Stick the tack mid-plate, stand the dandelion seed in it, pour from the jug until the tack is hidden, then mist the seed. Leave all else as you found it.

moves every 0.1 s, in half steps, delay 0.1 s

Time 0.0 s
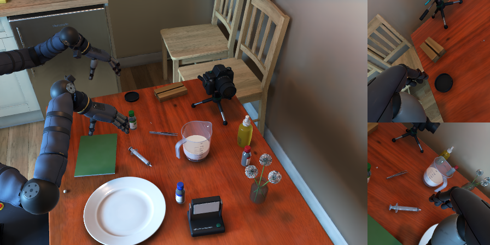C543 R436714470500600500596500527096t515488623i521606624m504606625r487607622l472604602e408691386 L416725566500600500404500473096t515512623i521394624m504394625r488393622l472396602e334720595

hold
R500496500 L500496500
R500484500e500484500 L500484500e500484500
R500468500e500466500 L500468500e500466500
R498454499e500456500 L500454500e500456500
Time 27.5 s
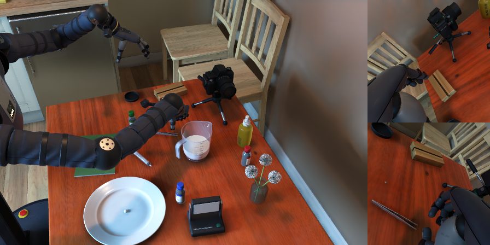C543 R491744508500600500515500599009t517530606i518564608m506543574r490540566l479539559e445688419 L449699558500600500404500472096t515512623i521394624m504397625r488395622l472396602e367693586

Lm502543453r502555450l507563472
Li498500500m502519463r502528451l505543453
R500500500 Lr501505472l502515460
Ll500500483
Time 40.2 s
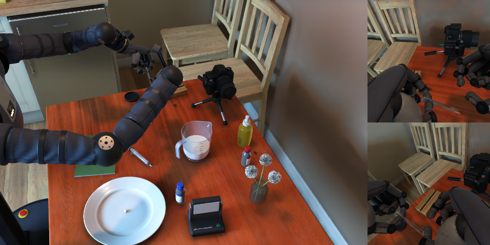C543 R475697520438564545566513574005t517532606i518562608m506543574r490540566l478539560e448680413 L466700532528590468435493424000t517463606i519449608m507456569r490459562l479460555e383692577

R493482396483500479500e495468400 L501520488522530503500
R491482395483502479500 L501520491522530503500
R490484397483502479500 L501522491523530501500
R490484397483500479500 L501520491523530501500
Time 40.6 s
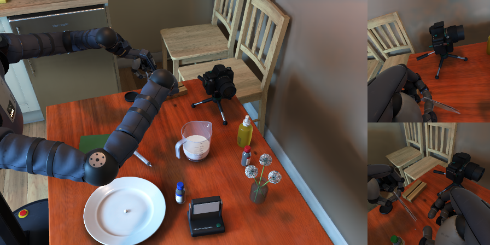C543 R475694498449577538569510572005t517532606i518562608m506543574r490540566l478539560e447674393 L466704530520595478421502439000t517463606i519449608m507456569r490459562l479460555e383691578

R491484395482500480500 L501520488522530503500
R493482396482500480500e469470421 L500520490522530503500e501490503
R492482398481502478500 L500520490522530503500e499490504
R490484397481502478500 L500522490523528501500e501494503
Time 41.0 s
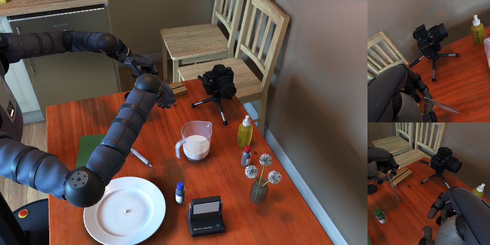C543 R474691475463589528571508570005t517532606i518562608m506543574r490540566l478539560e442669375 L466709529514599490409509460000t517463606i519449608m507456569r490459562l479460555e383690578

R490486397482500480500 L500522490523528501500
R492484398482500480500 L500522490522530503500
R492484398483502479500 L501522491522530503500
R492484398483502479500 L501522491522530503500
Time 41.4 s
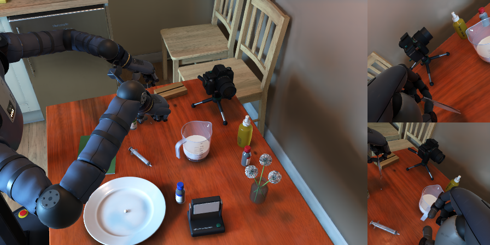C543 R473688453479596516573505568005t517532606i518562608m506543574r490540566l478539560e433665359 L466714527512599505402512482000t517463606i519449608m507456569r490459562l479460555e383689579

R490484397482500480500 L500522490522530503500
R491486402482500480500 L498522489522530503500
R493490421487502484500 L500522490523530501500
R494492445491502489500 L500524490523530501500
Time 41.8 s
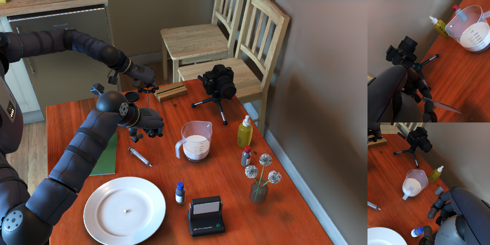C543 R472685430495600504575501567005t517532606i518562608m506543574r490540566l478539560e420663345 L466719526512597519401511507000t517463606i519449608m507456569r490459562l479460555e384688578

R497496472 L500524490522528503500
L498522492521528502500
L500524493521528502500
L500526493519526503500
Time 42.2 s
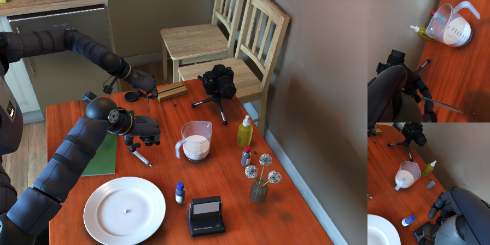C543 R472684422500600500575500566005t517532606i518562608m506543574r490540566l478539560e415663341 L466724524516593532405506530000t517463606i519449608m507456569r490459562l479460555e385688578

R500500500498500499500 L499532494515520503500
L499538494507512500500e498506499
L499536497503504499500
L499526502
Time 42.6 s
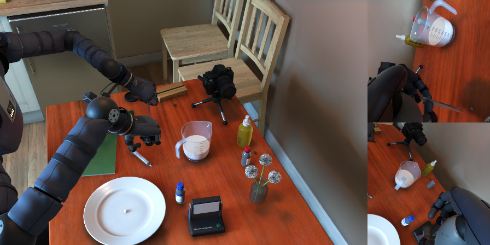C543 R472684422500600500575500566005t517532606i518562608m506543574r490540566l478539560e415663341 L466730523520590540410500544000t517463606i519449608m507456569r490459562l479460555e385689577

hold
L498504499
hold
L500500500
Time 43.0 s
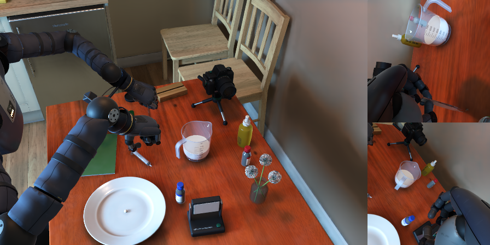C543 R472684422500600500575500566005t517532606i518562608m506543574r490540566l478539560e415663341 L466734523520589540410500544000t517463606i519449608m507456569r490459562l479460555e384690577

hold
L502504501503496499500
L503508499507490497500
L507514497509484497500
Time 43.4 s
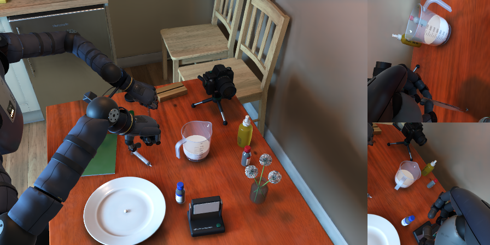C543 R472684422500600500575500566005t517532606i518562608m506543574r490540566l478539560e415663341 L467734523520589541410500543000t517463606i519449608m507456569r490459562l479460555e385690577

L509516497511482495500
L507516497508486496500
L503514499
L500512500503498499500
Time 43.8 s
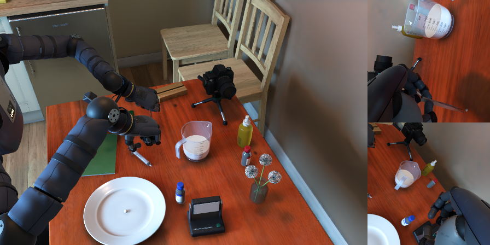C543 R472685422500600500575500566005t517532606i518562608m506543574r490540566l478539560e415663341 L468737523517586549405500532000t517463606i519449608m507456569r490459562l479460555e388693572

L500510500
L500506500
L500504500
hold
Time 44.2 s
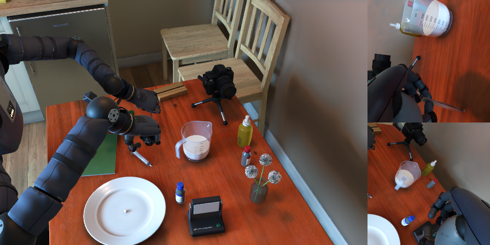C543 R472684422500600500575500566005t517532606i518562608m506543574r490540566l478539560e415663341 L468739523517585550405500532000t517463606i519449608m507456569r490459562l479460555e389694571

hold
hold
Lt502495498i501504498
Lt502491496i501508496m500500498r500499498l500500499
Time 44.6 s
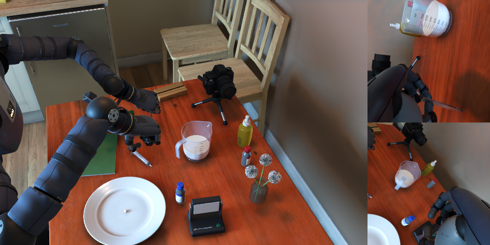C543 R472684422500600500575500566005t517532606i518562608m506543574r490540566l478539560e415663341 L468740523517585550405500532000t517463606i519449608m507456569r490459562l479460555e389695571

Lt502488494i502511494m500500497r500500497l500499498
Lt502489494i501511493m500500497r500500497
Lt502488493i499511492m500500497r500499497l500499498
Lm500500497l500499498
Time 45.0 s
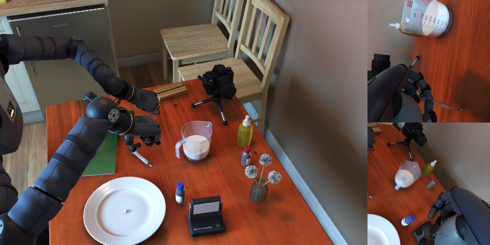C543 R472684422500600500575500566005t517532606i518562608m506543574r490540566l478539560e415663341 L468740523516585550405500532000t517462606i520449608m507456566r490459559l478459554e389695571

Lr500499498
Lm500499498r500499498l500500498
L500498500
L500496500
L500492500
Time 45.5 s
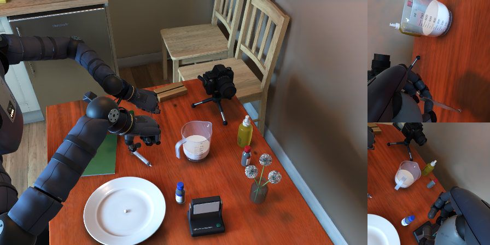C543 R472684422500600500575500566005t517532606i518562608m506543574r490540566l478539560e415663341 L468740523516585550405500532000t517462606i519449609m507455563r490457556l478458551e389695571

L500488500
L500488500
L500488500
L500490500
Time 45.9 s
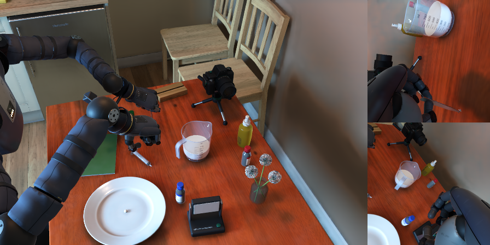C543 R472684422500600500575500566005t517532606i518562608m506543574r490540566l478539560e415663341 L468738523516585550405500532000t517462606i519449609m507455563r490457556l478458551e389694571

hold
hold
hold
R499516494502492504500 L500486500
R498536489503484507500 L498474499
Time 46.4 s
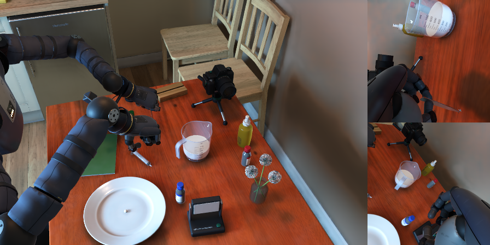C543 R472684422500600500575500566005t517532606i518562608m506543574r490540566l478539560e415663341 L468736523517585550405500532000t517462606i519449609m507455563r490457556l478458551e389693572

R496558481504474508500 L497466486493498500500
R495574475505468511500 L494464469484496502500
R495582472507466512500 L491470453475492505500e516492487
R497582476508464510500 L488478439467490506500
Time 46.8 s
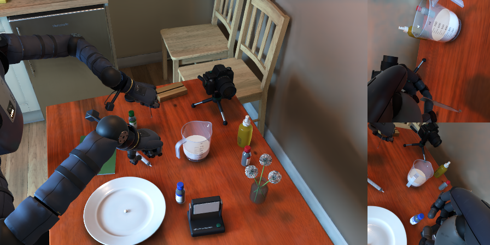C543 R471696419494600502562503578005t517532606i518562608m507543574r490540566l478539560e411665339 L467730520516588545405501530000t517462606i519449609m507455563r490457556l478458551e390692571

R498578482510466507500 L488482432464490507500
R498576489512468503500e498510499 L488482432464490507500
R499572497514470497500 L487484433464490507500
R501566503516470494500 L487486433462490506500
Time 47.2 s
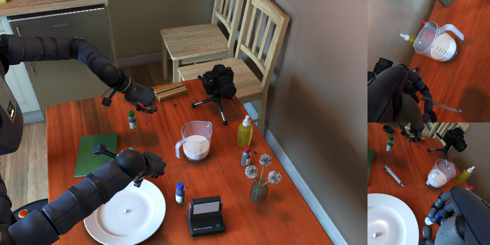C543 R470713415487599506540500591005t517532606i518562608m507543574r490540566l478539560e409668338 L465726505509597522403504522000t517462606i519449609m507455563r490457556l478458551e393693567

R500566510518472491500 L487490433462490506500
R504564515522474486500 L487494433464490507500
R504562519523474484500 L485498432464490507500
R503562521526476484500 L485502432464490507500t504488494
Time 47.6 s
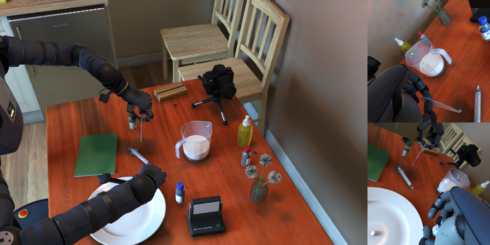C543 R471727417491598518520484597005t517532606i518562608m506543574r490540566l478539560e411673339 L462724489504600496401505514000t517462606i519449609m507455563r490457556l478458551e395699561

R504562522526476484500 L485508432462490506500
R505558521524476482500 L487512433462490506500e489538473
R505548518519480486500 L487518433462490506500
R503534514514486490500 L485522432465490505500
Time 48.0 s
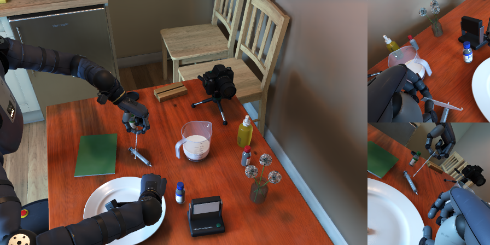C543 R472740422497594535500465594005t517532606i518562608m506543574r490540566l478539560e414682343 L460725473501595468400503505000t518462606i519450608m507455563r490457556l478458551e394707555

R500518507508492496500 L485526432465490505500
L485528432462490506500
L484530431462490506500
R500500500 L485530432464490507500
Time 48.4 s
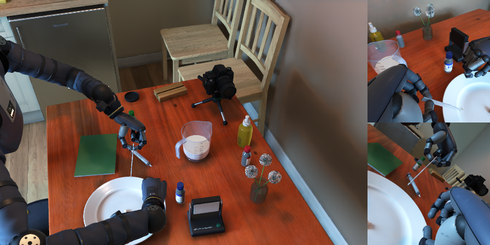C543 R473745424498591541492459591005t517532606i518562608m507543574r490540566l478539560e415686345 L457730457501583444400499497000t518462606i519450608m507455563r490457556l478458551e389718547

L486532435465490505500
L487534441468490505500e462544460
L489536459479494503500
L493536478487496501500
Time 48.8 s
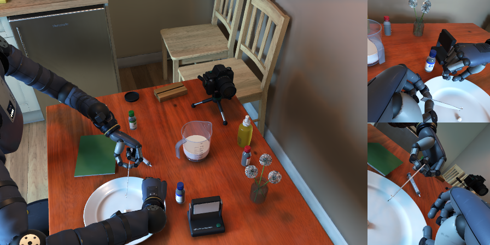C543 R473745424498591541492459591005t517532606i518562608m506543574r490540566l478539560e415686345 L454736443502566425401493491000t518462607i519450608m507455563r490457556l478458551e381729538

L498530492
L499522497
L500512500
hold
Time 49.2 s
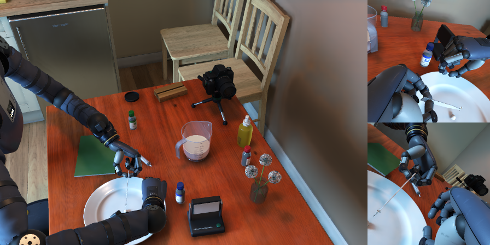C543 R473745424498591541492459591005t517532606i518562608m507543574r490540566l478539560e415686345 L454743439503562421401492490000t518462607i519450608m507455563r490457556l478458551e377732535

hold
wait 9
L499502502
L499506502
L496510502
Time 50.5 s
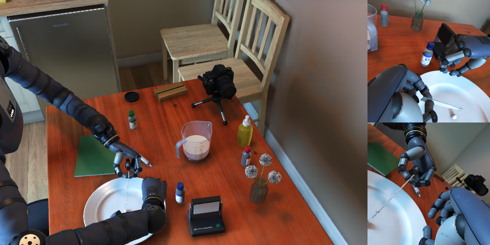C543 R473745424498591541492459591005t517532606i518562608m506543574r490540566l478539560e415686345 L454743439503562421401492490000t518462607i519450608m507455563r490457556l478458551e377732535

L496512502
L495514504
L495514504
L498512503
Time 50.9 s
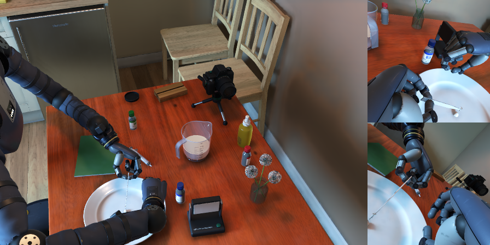C543 R473745424498591541492459591005t517532606i518562608m506543574r490540566l478539560e415686345 L453746440503562421401492490000t518462607i519450608m507455563r490457556l478458551e376733535

L500508500
L500508500
L500508500
hold
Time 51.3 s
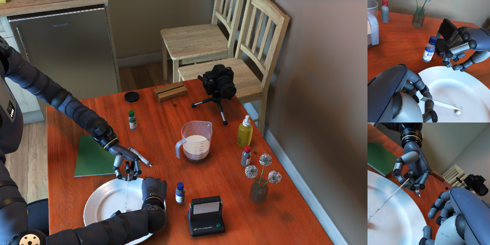C543 R473745424498591541492459591005t517532606i518562608m507543574r490540566l478539560e415686345 L453748440503562421401492490000t518462607i519450608m507455563r490457556l478458551e375734535

L500502500
L500502500
hold
hold
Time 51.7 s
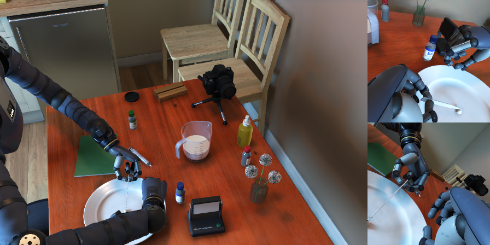C543 R473745424498591541492459591005t517532606i518562608m507543574r490540566l478539560e415686345 L453749440503562421401492490000t518462607i519450608m507455563r490457556l478458551e374734535

hold
L499498502
L499496502
L500494500
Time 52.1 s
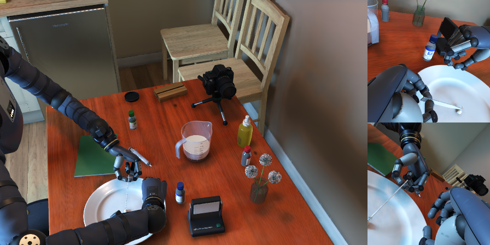C543 R473745424498591541492459591005t517532606i518562608m506543574r490540566l478539560e415686345 L453749440503562421401492490000t518462607i519450608m507455563r490457556l478458551e374734535

L500494500
L500494500
hold
hold
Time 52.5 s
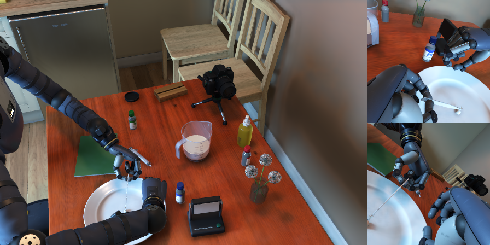C543 R473745424498591541492459591005t517532606i518562608m507543574r490540566l478539560e415686345 L453748440503562421401492490000t518462607i519450608m507455563r490457556l478458551e375734535

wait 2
L499498502
L499502502t502488494
L499506502
L500508500
L500506500
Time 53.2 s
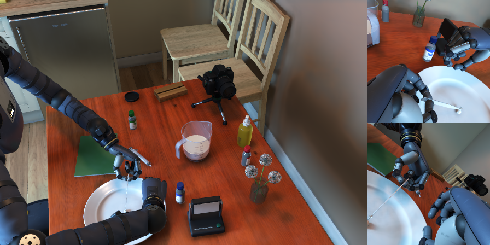C543 R473745424498591541492459591005t517532606i518562608m507543574r490540566l478539560e415686345 L453748440503562421401492490000t518462607i519449609m507455563r490457556l478458551e374734536

L500504500
L500504500
hold
hold
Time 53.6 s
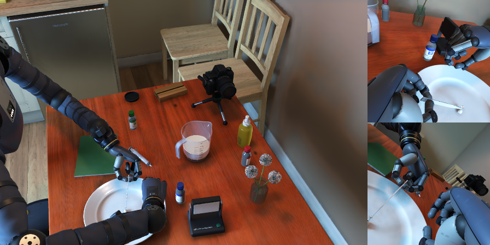C543 R473745424498591541492459591005t517532606i518562608m507543574r490540566l478539560e415686345 L453749440503562421401492490000t518462607i519449609m507455563r490457556l478458551e374734535

hold
L497498501
L499496502
L500494500
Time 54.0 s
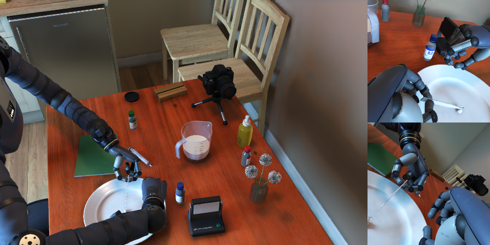C543 R473745424498591541492459591005t517532606i518562608m506543574r490540566l478539560e415686345 L452749440503562421401492490000t518462607i519449609m507455563r490457556l478458551e374734535

L500492500
L500494500
L500496500
hold
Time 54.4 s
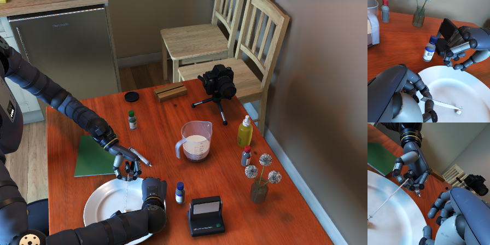C543 R473745424498591541492459591005t517532606i518562608m507543574r490540566l478539560e415686345 L453748440503562421401492490000t518462607i519449609m507455563r490457556l478458551e374734536

L500498500
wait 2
L500498500
L500494500503500499500
L499484494511500498500e519490496
